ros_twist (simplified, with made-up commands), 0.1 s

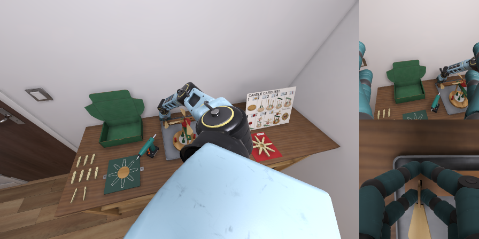R 489 -587 73, 24 -29 -93, -77 -64 0, 0, tips 19 -5 131, 19 8 131, -19 8 131, -19 -8 131. L 350 135 830, 47 -88 -7, -88 -47 -1, 112, tips 19 66 131, 19 -66 131, -19 -66 131, -19 66 131. Base. Head -63 49. Camera 90 -70 799, 30 -58 -76, -89 -46 0

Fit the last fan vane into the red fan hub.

right_twist: {linear: {x: 0.008, y: 0.000, z: 0.233}, angular: {x: 0.00, y: 0.00, z: 0.00}}
right_gripper: {position: 0.000}
right_thumb: {thumb_x: 0.000, thumb_y: 0.000, thumb_z: 0.000}
right_index: {index_x: 0.000, index_y: 0.000, index_z: 0.000}
right_middle: {middle_x: 0.000, middle_y: 0.000, middle_z: 0.000}
right_ring: {ring_x: 0.000, ring_y: 0.000, ring_z: 0.000}
left_twist: {linear: {x: 0.000, y: 0.000, z: 0.000}, angular: {x: 0.00, y: 0.00, z: 0.00}}
left_gripper: {position: 0.112}
left_thumb: {thumb_x: 0.000, thumb_y: 0.000, thumb_z: 0.000}
left_index: {index_x: 0.000, index_y: 0.000, index_z: 0.000}
left_middle: {middle_x: 0.000, middle_y: 0.000, middle_z: 0.000}
left_ring: {ring_x: 0.000, ring_y: 0.000, ring_z: 0.000}
cmd_vel: {linear: {x: 0.000, y: 0.000}, angular: {z: 0.00}}
head: {pan: 0.00, tilt: 0.00}
